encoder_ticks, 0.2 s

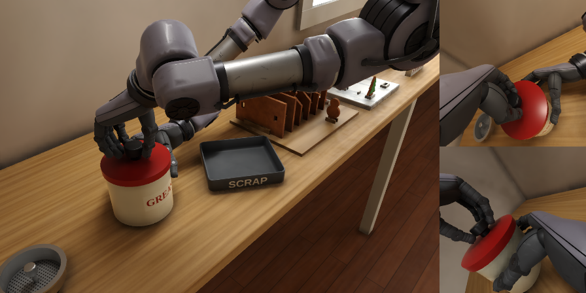R joints -6 -7 57 115 -39 -59, 365 29 887, 25 93 -28, 97 -25 0, 96, tips 16 -19 120, 26 108 123, 5 107 125, -16 104 122, -38 93 108. L joints -14 -7 99 -160 56 133, 367 51 963, 0 0 -100, -80 60 0, 32, tips 14 -22 124, 22 -69 126, 5 -70 126, -12 -62 122, -32 -63 109. Torso joints 786. Base. Camera 316 600 1321, -16 -81 -56, -98 20 -1
1974,1973,2696,3360,1603,1380,96,16,-19,120,26,108,123,5,107,125,-16,104,122,-38,93,108,1884,1966,3171,223,2690,3560,32,14,-22,124,22,-69,126,5,-70,126,-12,-62,122,-32,-63,109,786,0,0,2048

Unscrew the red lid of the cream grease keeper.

1976,1973,2695,3361,1603,1380,96,16,-26,117,27,118,117,5,117,120,-17,115,117,-40,100,105,1936,2000,3123,326,2793,3363,44,14,-15,123,23,-77,125,5,-78,125,-13,-71,122,-34,-74,109,786,0,0,2048
